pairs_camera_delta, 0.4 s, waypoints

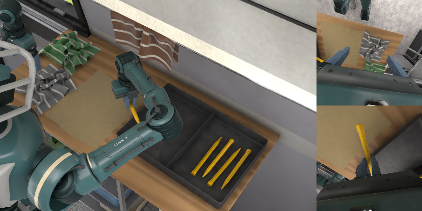R -99 -6 1539, 0 63 78, 93 -29 23, 13. L -453 -156 1476, 0 63 78, -80 -47 38, 110. Base. Camera 1290, 0 -63 -78

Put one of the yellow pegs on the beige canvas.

R: position x=-109 y=-28 z=+52 rotation rx=+0.1 ry=-15.0 rz=-18.7 grip=-4 | L: position x=+0 y=+0 z=+0 | base forward=+0 left=+0 turn_left=+0.0
